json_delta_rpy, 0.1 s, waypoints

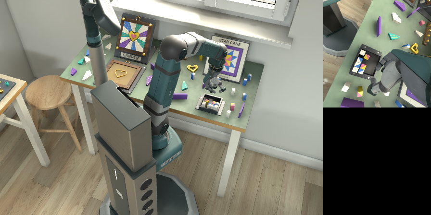R 451 10 849, 10 -59 -80, -12 79 -60, 18, tips 16 17 109, 18 58 108, 6 43 74. Base. Camera -520 -737 2108, 42 51 -75, 76 -64 0

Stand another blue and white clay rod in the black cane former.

{"arm": {"position": {"x": 76.1, "y": -33.2, "z": 0.6}, "rotation": {"roll": 0.5, "pitch": -0.6, "yaw": -32.3}, "grip": 0.03, "thumb": {"thumb_x": 1.2, "thumb_y": 15.1, "thumb_z": -2.2}, "index": {"index_x": 0.5, "index_y": -0.6, "index_z": -0.6}, "middle": {"middle_x": -0.1, "middle_y": 0.2, "middle_z": 0.4}}}
